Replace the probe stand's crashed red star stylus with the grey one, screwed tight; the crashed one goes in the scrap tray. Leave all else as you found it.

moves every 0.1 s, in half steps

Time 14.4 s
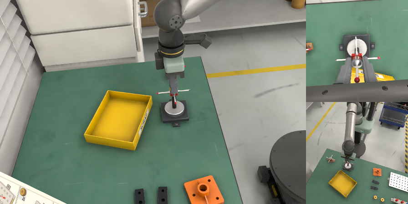C545 R502648410500600500519500402021e585566438

R500500500500396500500
R500500500500396500500
R500500500500396500500
R500500500500396500500
R500500500500396500500
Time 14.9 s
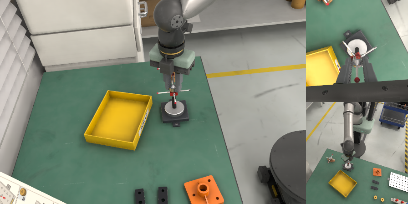C545 R502648410500600500593500464021e583567444

R500500500500398500500
R500500500500398500500
R500500500500396500500
R500500500500396500500
R500500500500396500500
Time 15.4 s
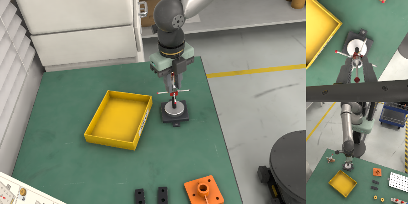C545 R502648410500600500580500559021e581569449

R500500500500396500500e490514528
R500500500500396500500
R500500500500396500500
R500500500500396500500
R500500500500396500500
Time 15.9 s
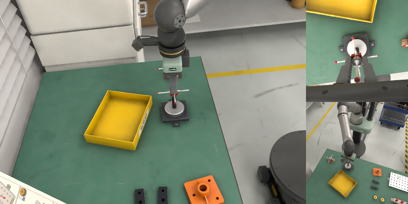C545 R502648410500600500492500600021e578573456

R500500500500404500500
R500500500500440500500
hold
hold
hold
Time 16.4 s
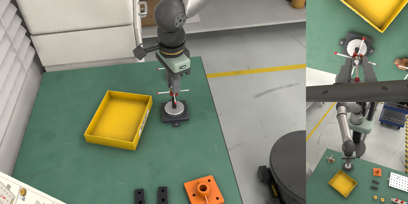C545 R502648410500600500457500590021e577575458

R500500500500500500510
R500500500500500500509
hold
hold
R500502500500524500500
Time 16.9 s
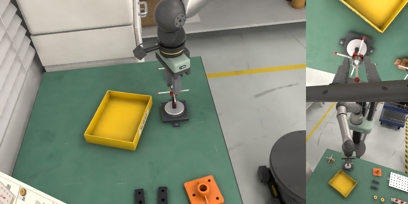C545 R502648410500600500460500592030e577575458

R500502500500566500500
R500500498500594500500
R500498500500604500500
R500500500500606500500
R500500500500604500500
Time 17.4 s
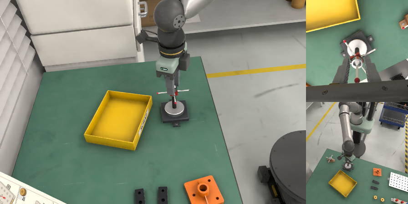C545 R502648410500600500548500588030e579571453

R500500500500604500500
R500500502500604500500e505492485
R500498500500602500500
R500500500500604500500
R500500498500604500500
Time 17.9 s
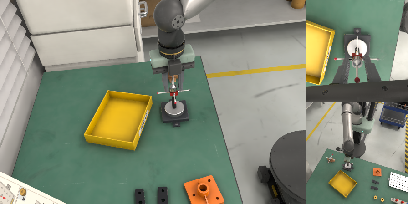C545 R502648410500600500599500516030e582568448

R500500500500604500500
R500500500500604500500
R500500500500604500500
R500500500500604500500
R500498500500602500500
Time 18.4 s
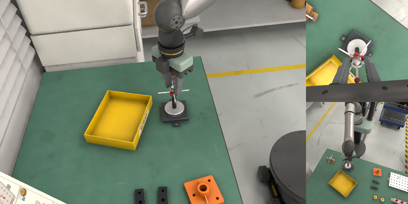C545 R502648410500600500566500425030e584566441

R500498500500604500500
R500500500500604500500
R500502500500604500500
R500500500500604500500
R500500500500602500500
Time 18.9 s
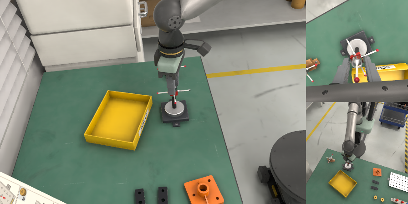C545 R502648410500600500471500404030e586565434

R500500500500604500500
R500500500500604500500
R500500500500602500500
R500500500500604500500e505500485
R500500500500604500500
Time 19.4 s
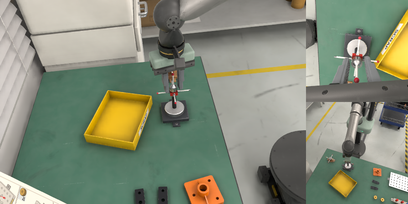C545 R502648410500600500404500473030e587565429

R500500502500604500500
R500502500500604500500
R500500500500604500500
R500500500500604500500
R500500500500604500500
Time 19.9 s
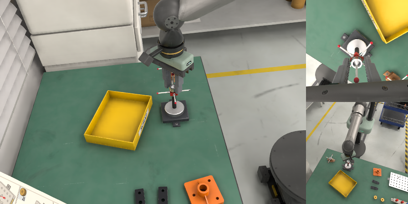C545 R502648410500600500433500574030e588566422

R500500500500604500500
R500500498502578500500
R500500500502536500500
hold
hold
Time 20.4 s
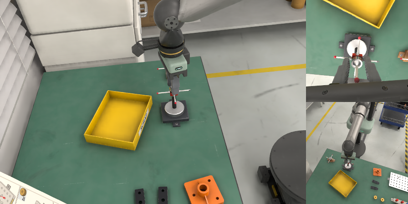C545 R502648410500600500474500596030e589567418

R500500500500500500470
hold
hold
hold
R502500500500476500500
R502500500500432500500
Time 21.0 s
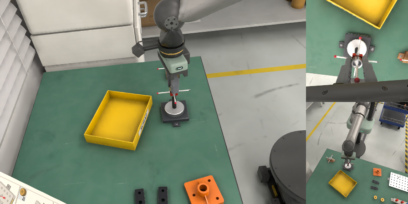C545 R502648410500600500467500594021e589567419

R502500500500404500500
R500500500500396500500
R500500500500396500500
R500500500500394500500
R500500500500396500500
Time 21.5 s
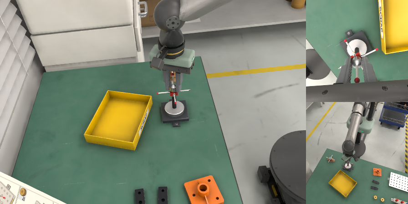C545 R502648410500600500403500525021e588566425

R500500500500396500500
R500500500500396500500
R500500500500396500500
R500500500500396500500
R500500500500396500500
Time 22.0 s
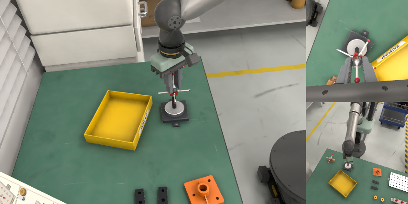C545 R502648410500600500427500432021e587565431

R500500500500396500500
R500500500500396500500
R500500500500396500500
R500500500500396500500
R498500500500396500500e490506528
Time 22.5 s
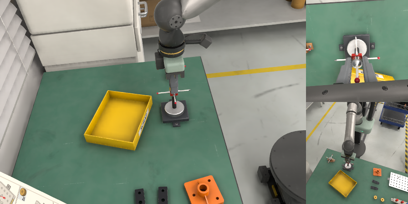C545 R502648410500600500509500400021e585565438

R498500500500396500500
R498500500500396500500
R500500500500396500500
R500500500500396500500
R500500500500396500500
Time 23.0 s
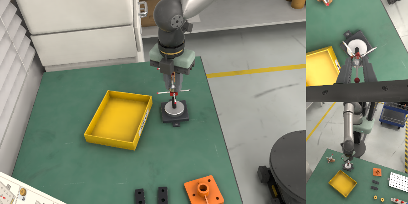C545 R502648410500600500593500464021e583567444

R500500498500396500500
R500500498500398500500
R500500498500396500500
R500500498500396500500
R500500498500396500500
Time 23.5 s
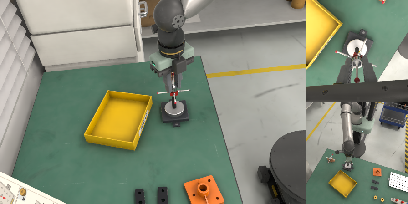C545 R502648410500600500580500560021e581569450

R500500498498396500500
R500500500498396500500e490516526
R500500500500396500500
R500500500500396500500
R502500500500396500500
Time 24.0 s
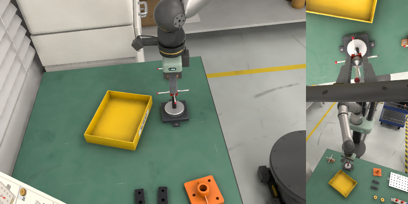C545 R502648410500600500492500600021e578573456

R502500500500420500500
R502500500500464498500
R500500500500492498500
hold
hold
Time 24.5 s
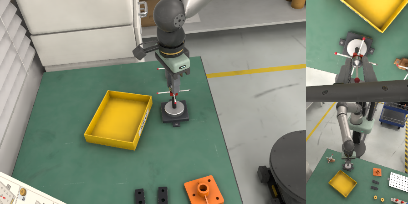C545 R502648410500600500457500590021e577575458

R502500500500500500510
R502500500500500500509
R500500500
hold
R500500500500524500500
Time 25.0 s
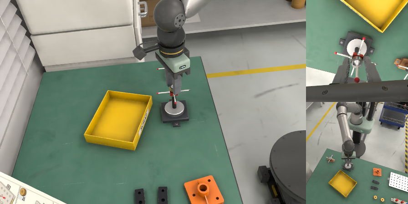C545 R502648410500600500459500591030e577575458

R500500500500568500500
R500500500500596500500
R500500500500604500500e507488487
R500500500500604500500
R500500500500604500500
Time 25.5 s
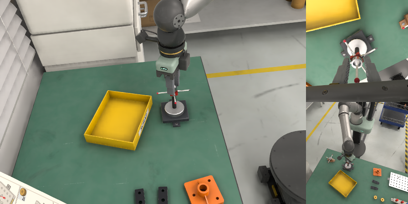C545 R502648410500600500539500592030e579572454

R500498500500604500500
R500500500500604500500
R500500500500604500500
R500500500500604500500
R500500500500602500500
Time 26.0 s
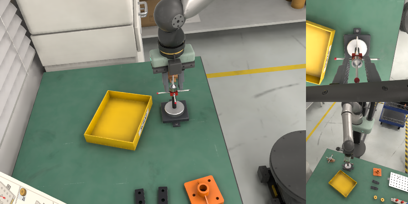C545 R502648410500600500600500506030e582568448

R500500500500604500500
R500500500500604498500
R500500500500604498500
R500500500500604500500
R500500500500604500500
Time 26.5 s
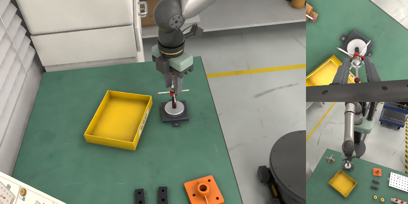C545 R502648410500600500558500418030e584566441

R500500500500604500500
R500500500500602500500
R500500500500602500500
R500500500500604500500e504500482
R500500500500604500500
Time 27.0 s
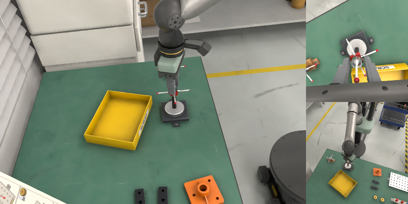C545 R502648410500600500462500407030e586565435

R500500502500604500500
R500500500500604500500
R500500500500604500500
R500500500500604500500
R500500500500604500500
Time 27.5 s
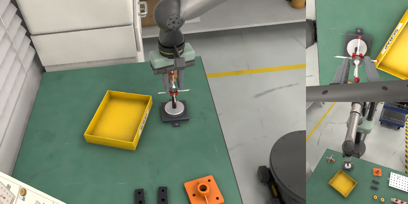C545 R502648410500600500401500483030e587565429

R500500500500604500500
R500500500500604500500
R500500500500602500500
R500500500500602500500
R500500500500604500500
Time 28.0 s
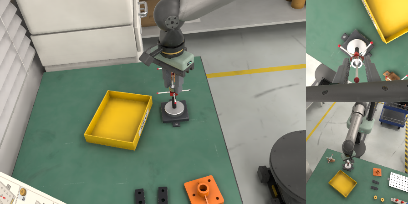C545 R502648410500600500433500574030e589566422

R500500500500604500500
R500500500500580500500
R500500500500538500500
hold
hold
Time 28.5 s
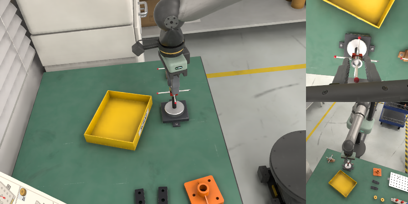C545 R502648410500600500474500597030e589567418

R500500500500498500470
hold
R500500500
hold
R500500500500476500500
R500500500500434500500
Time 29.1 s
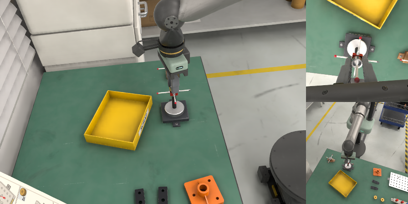C545 R502648410500600500466500594021e589567419

R500500500500406500500
R500500500500396500500
R500500500500396500500
R500500500500396500500
R500500500500396500500
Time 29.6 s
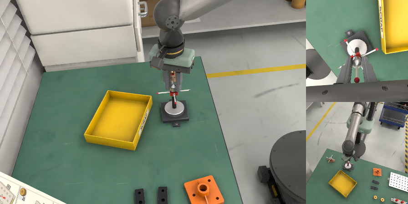C545 R502648410500600500403500525021e588566425

R500500500500396500500
R500500500500396500500e493496529
R500500500500396500500
R500500500500396500500
R500500500500396500500
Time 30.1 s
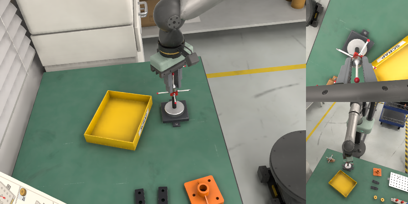C545 R502648410500600500427500431021e586565432

R500500500500396500500
R500500500500396500500
R500500500500396500500
R500500500500396500500
R500500500500398500500
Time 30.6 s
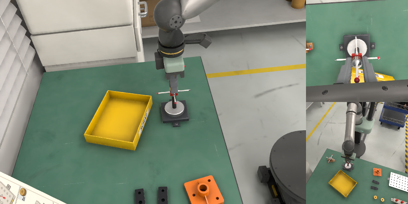C545 R502648410500600500519500402021e585565438

R500500500500396500500
R500500500500396500500
R500500500500396500500
R500500500500396500500
R500500500500396500500
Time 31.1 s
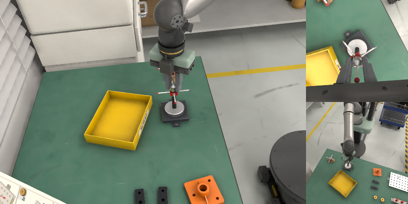C545 R502648410500600500589500455021e583567444

R500500500500396500500
R500500500500396500500
R500500500500396500500e490514528
R500500500500396500500
R500500500500396500500
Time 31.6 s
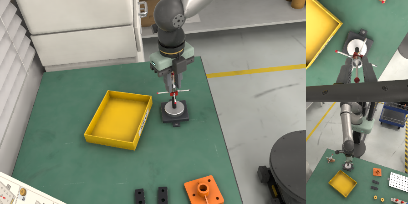C545 R502648410500600500580500560021e581570451

R500500500500396500500
R500500500500396500500
R500500500500396500500
R500500500500396500500
R500500500500396500500
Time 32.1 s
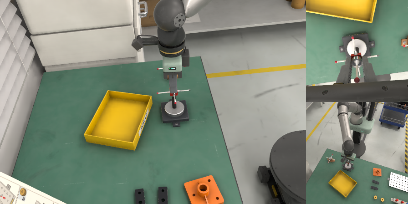C545 R502647410500600500492500600021e578573456

R500500500500420500500
R500496500500464500500
hold
R500496500
hold
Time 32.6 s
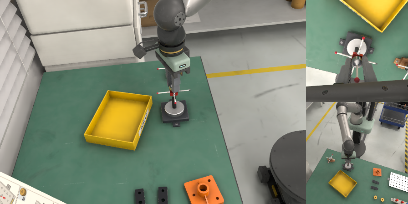C545 R502647410500600500457500590021e578574458

hold
hold
R501488494
R501476486500502500500
R498478461500508500500
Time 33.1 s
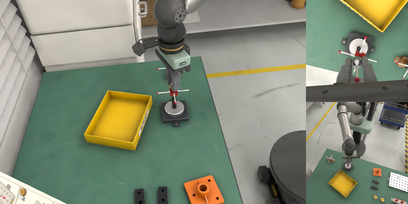C545 R502643408500600500459500591021e578574457

R498488436500514500500
R498496416500522500500
R497502405500528500500
R497518401500530500500
R498534409500532500500
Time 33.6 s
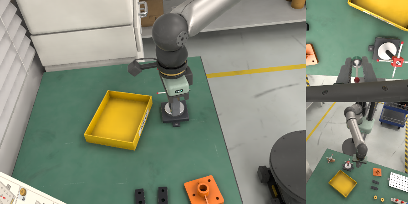C545 R501645383500600500482500598021e574580439

R498558428500532500500
R499580449500530500500
R498588471500524502500e485540486
R499582487500518502500
R500568498500510500500
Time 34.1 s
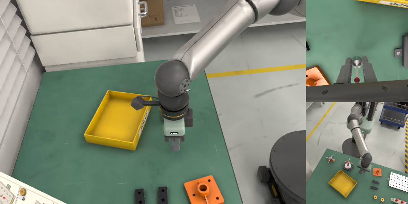C545 R501667373500600500506500600021e570592429

R500548498
R500532500
R500518500
hold
hold
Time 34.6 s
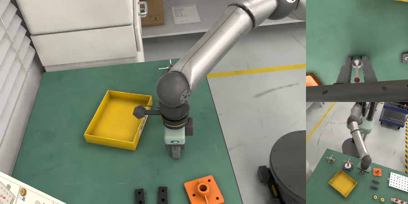C545 R501673373500600500506500600021e569595429

R500502500500500500529
R500498500
R500484500
R500464500
R500442500500502502500
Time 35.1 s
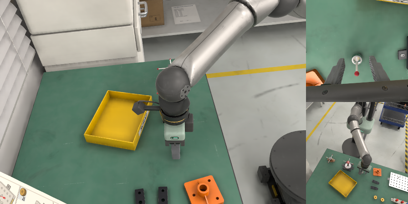C545 R501667373500600500506500600050e570593429

R499424504501504504500
R498412516502516511500
R498412528502528517500
R498428547505534522500
R498450563507538524500
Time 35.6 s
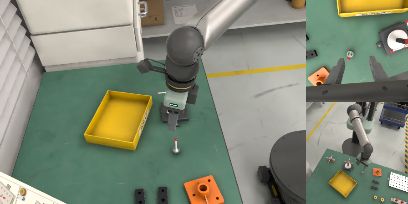C545 R500646381485599505529500596050e578576434

R500472576507538522500
R503486580510536521500
R504494585510536519500e531458525
R505500587509536514500e525468524
R505518577505530507500
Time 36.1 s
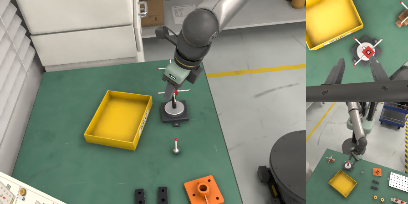C545 R501643404472594520560500580050e588562442

R506532557502522500500
R503536533500512498500
R500532510500504500466
R500518500
hold
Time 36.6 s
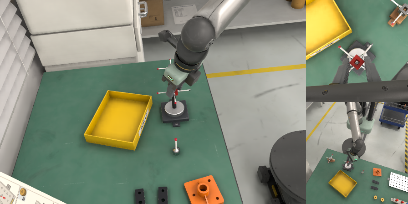C545 R502651411474594523566500575030e587562444

hold
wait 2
R500490500
R498478500
R492462500
R480456500500498500500
